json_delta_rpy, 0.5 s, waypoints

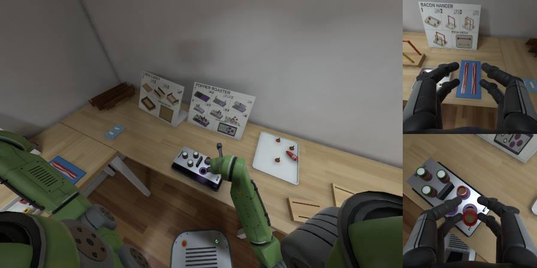R 423 -90 148, 54 9 -84, 16 -99 0, 27, tips 19 -22 147, 18 22 147, -18 22 147, -18 -22 147. L 414 682 313, 35 74 -58, 91 -43 0, 40, tips 18 28 147, 18 -28 147, -18 -28 147, -18 28 147. Base. Camera 109 -3 741, 65 -3 -76, -5 -100 0

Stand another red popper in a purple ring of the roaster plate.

{"right": {"position": {"x": 8.6, "y": 2.5, "z": -37.4}, "rotation": {"roll": 0.0, "pitch": 0.6, "yaw": 0.4}, "thumb": {"thumb_x": 0.0, "thumb_y": 0.1, "thumb_z": 0.1}, "index": {"index_x": 0.0, "index_y": 0.0, "index_z": -0.1}, "middle": {"middle_x": 0.0, "middle_y": -6.2, "middle_z": -1.8}, "ring": {"ring_x": 0.0, "ring_y": 7.0, "ring_z": -3.0}}, "left": {"position": {"x": -0.1, "y": -0.2, "z": 0.1}, "grip": 0.32, "thumb": {"thumb_x": 0.0, "thumb_y": 0.6, "thumb_z": 0.0}, "index": {"index_x": 0.0, "index_y": -0.3, "index_z": 0.1}, "middle": {"middle_x": 0.0, "middle_y": -0.3, "middle_z": 0.1}, "ring": {"ring_x": 0.0, "ring_y": 0.3, "ring_z": 0.1}}, "base": {"forward": -0.1, "left": 0.0, "turn_left": 0.0}}
